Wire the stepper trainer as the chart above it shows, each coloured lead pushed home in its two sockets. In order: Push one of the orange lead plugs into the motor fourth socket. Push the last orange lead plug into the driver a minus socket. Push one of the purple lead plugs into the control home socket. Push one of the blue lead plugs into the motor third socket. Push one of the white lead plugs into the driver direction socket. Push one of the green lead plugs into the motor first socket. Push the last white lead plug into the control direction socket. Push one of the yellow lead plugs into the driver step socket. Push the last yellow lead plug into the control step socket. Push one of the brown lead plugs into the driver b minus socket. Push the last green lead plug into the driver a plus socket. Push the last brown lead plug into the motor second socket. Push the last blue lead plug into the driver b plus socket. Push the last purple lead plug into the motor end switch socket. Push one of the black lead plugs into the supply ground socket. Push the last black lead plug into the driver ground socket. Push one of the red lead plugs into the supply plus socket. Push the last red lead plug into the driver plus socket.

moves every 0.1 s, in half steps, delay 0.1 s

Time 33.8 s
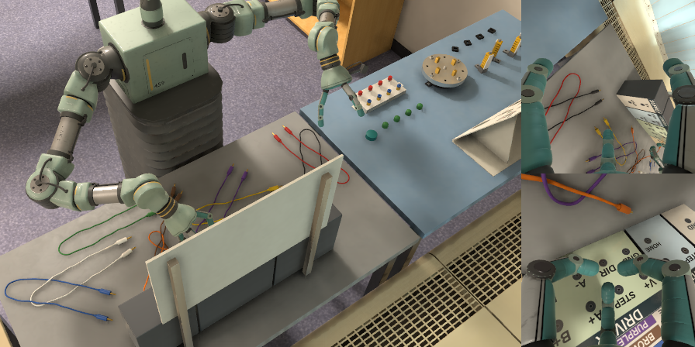C552 R475836453566572480573432498027t500479633i518511632m481511633e367803472 L576800546535567435533426441142t500582647i571459647m429459647e560774654

R542482538556540497500e553472483
R538482536552538499500e552470485
R532480534548536501500e548470487
R529480532542534502500e544470489
R524482529538532504500e543472491
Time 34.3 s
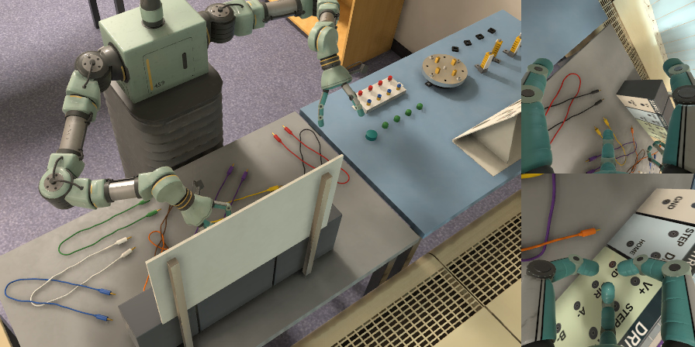C552 R486832462563577492562444446027t500479633i518511632m481511633e379795468 L576800546535567435533426441142t500582647i571459647m429459647e560774654

R521484526534530504500e539476493
R517486524531528504500e533476494
R515486520527526504500e528476495
R512486518522522503500
R509488516519518504500
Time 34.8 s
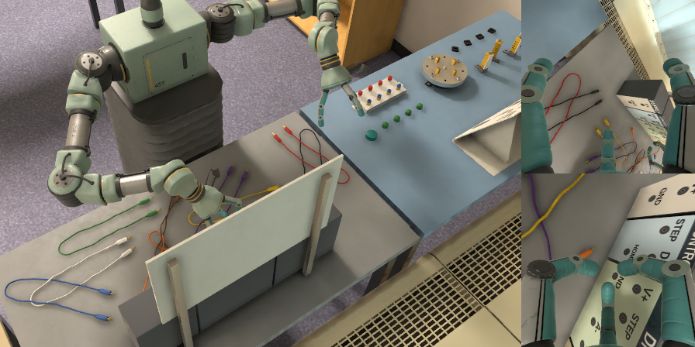C552 R491829468559581498549462421027t500479633i518511632m481511633e386789467 L576800546535567435533426441142t500582647i571459647m429459647e560774654

R506490512515514503500
R504492508511510502500
R501494506506506502500
R499496504
hold
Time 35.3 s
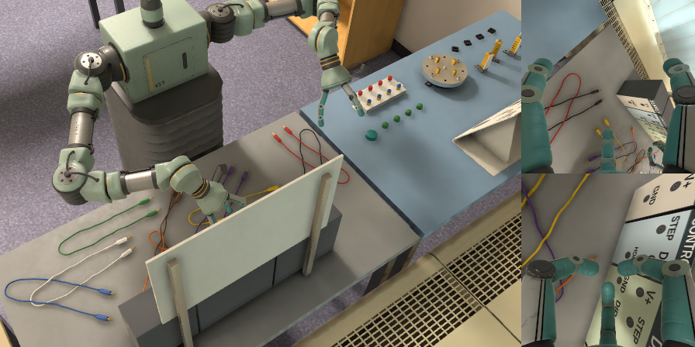C552 R492828470557582501542471414027t500479633i518511632m481511633e388787466 L576800546535567435533426441142t500582647i571459647m429459647e560774654

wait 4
R496496499
hold
hold
hold
R498520499
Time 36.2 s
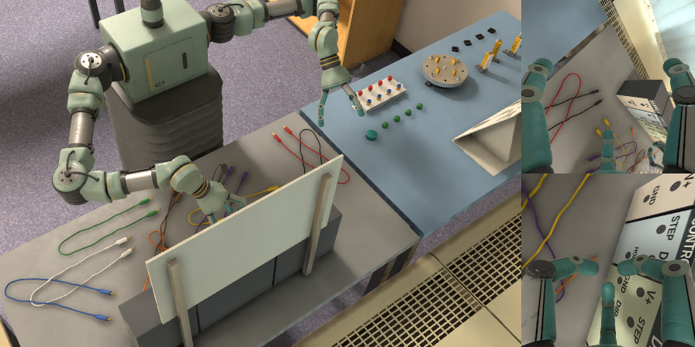C552 R492828470557582501542471414027t500479633i518511632m481511633e388787466 L576800546535567435533426441142t500582647i571459647m429459647e560774654

R499544497
R501572496
R502584494
R502586494
R502578494
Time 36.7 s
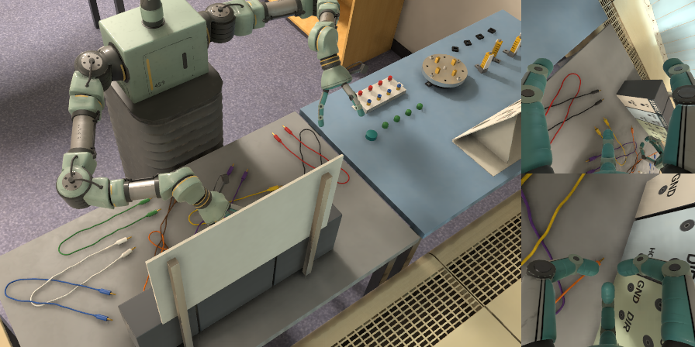C552 R493841469557582501542471414027t500479633i518511632m481511633e389794468 L576800546535567435533426441142t500582647i571459647m429459647e560774654

R501562496
R499546497
R498526499
hold
hold
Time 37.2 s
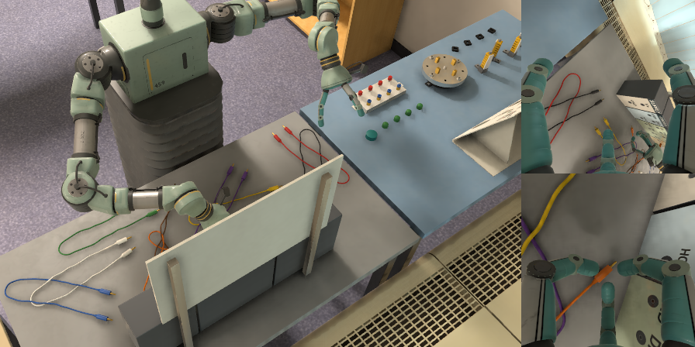C552 R494853468557582501542471414027t500479633i518511632m481511633e389802470 L576800546535567435533426441142t500582647i571459647m429459647e560774654

hold
R501506491500502500500
R505516479
R505528475501502498500
R502534480
R500532490
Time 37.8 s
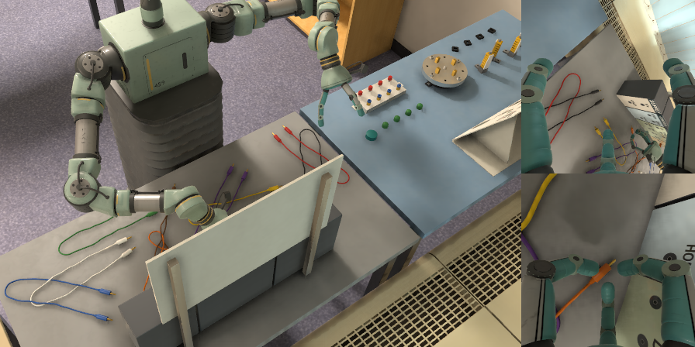C552 R495856465557582500542471414027t500479633i518511632m481511633e390804471 L576800546535567435533426441142t500582647i571459647m429459647e560774654

R498522496
R497512501
hold
hold
Rt500499500
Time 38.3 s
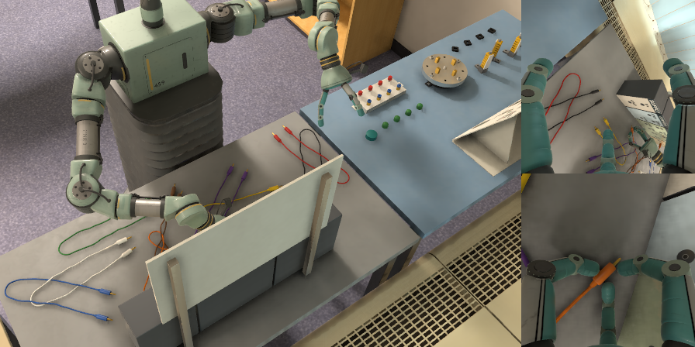C552 R495860464558582501541472413026t500479632i518511632m482511632e391807472 L576800546535567435533426441142t500582647i571459647m429459647e560774654

hold
Rt500505500i496498500m504497500
hold
Ri496497500m504497500
Rt500503500i496497500m504497500
Rt500503500i496497500m504497500
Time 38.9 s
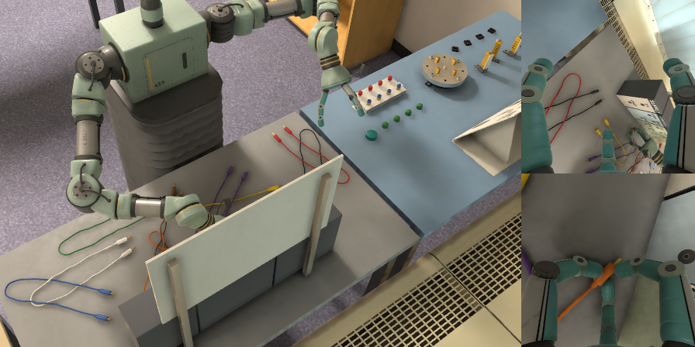C552 R495861464558582501541472413017t500484632i515508633m486509632e391807472 L576800546535567435533426441142t500582647i571459647m429459647e560774654

Rt500503500i496498500m504497500
Rt500499500i499500499m501499499
Rt500502498i496498497m504497497
hold
Rt500504498i496498498m504497497
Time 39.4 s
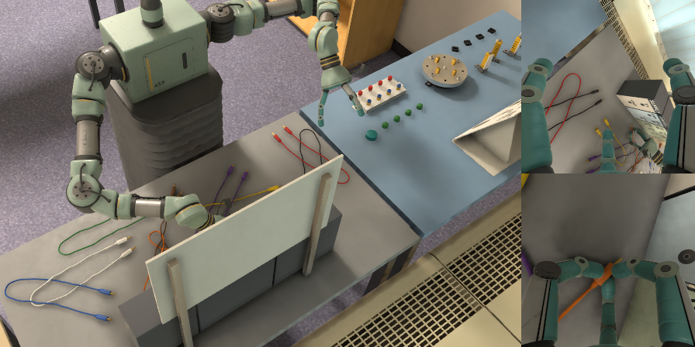C552 R495861464558582500541471413011t500485632i511506631m488507632e391807472 L576800546535567435533426441142t500582647i571459647m429459647e560774654

R499496502m505496496
R499490502t500505498i497498499m506495496
R499482502t500505497i497498499m507495495
R497474501i498499500m506495495
R496474499i499499500m505494495
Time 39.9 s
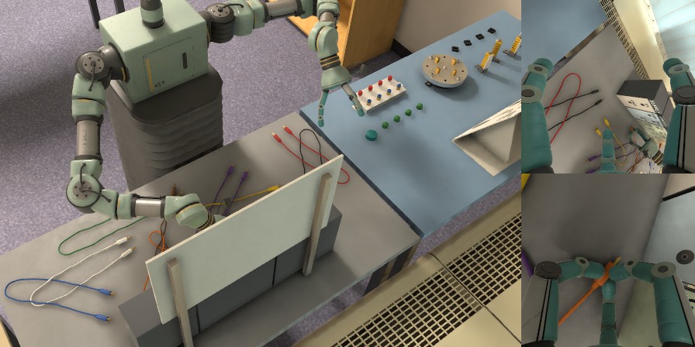C552 R495860464558582501541471413009t500486632i509505630m489508633e391806471 L576800546535567435533426441142t500582647i571459647m429459647e560774654

hold
Ri500500501
hold
R499496502
hold
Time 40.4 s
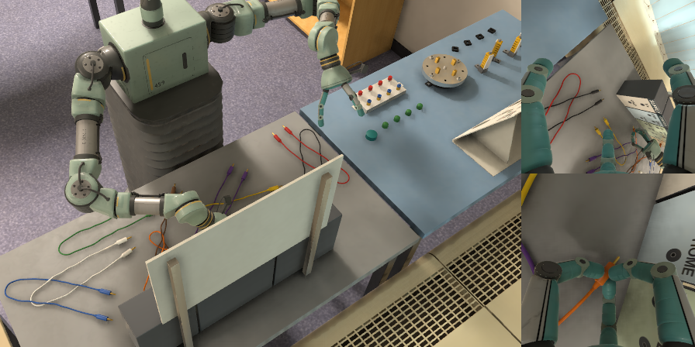C552 R495857464558582500541471413009t500486632i509505630m489508633e391805471 L576800546535567435533426441142t500582647i571459647m429459647e559774654

R498484503500502500500t500506496i499499500m506492494
R496464502500506500500t500506495m506491493
R491442496499516497500
R480428486499530494500
R469426478498540492500t500507495
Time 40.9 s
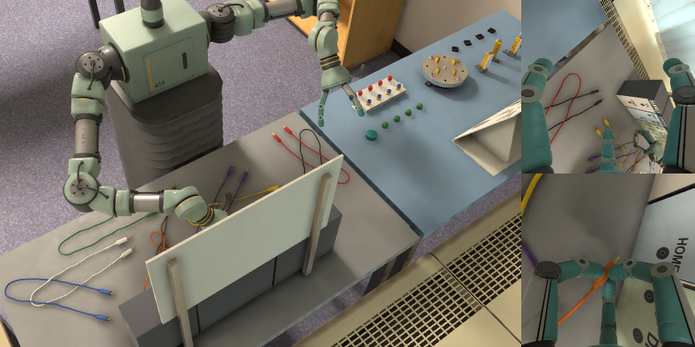C552 R494850463558581497536471411009t500486632i508504630m489507632e389800469 L576800546535567435533426441142t500582647i571459647m429459647e560774654

R459430472498544492500
R446440470498546492500
R434454472498546492500i500500501m507491492
R425468478497546491500
R419480483496546492500
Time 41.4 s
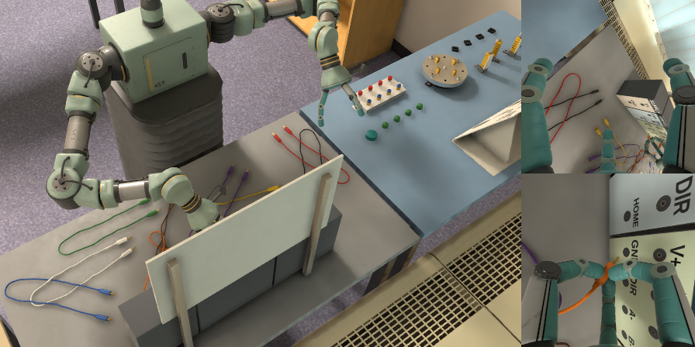C552 R484837456558577475502468405009t500486632i508504630m489507632e377796468 L576800546535567435533426441142t500582647i571459647m429459647e559774654

R415492485496546492500m507490492
R414500484496546492500
R427514476495546494500t500508494
R449532465495546494500m508490491
R482546456493544495500i500500501m508490492e521532505
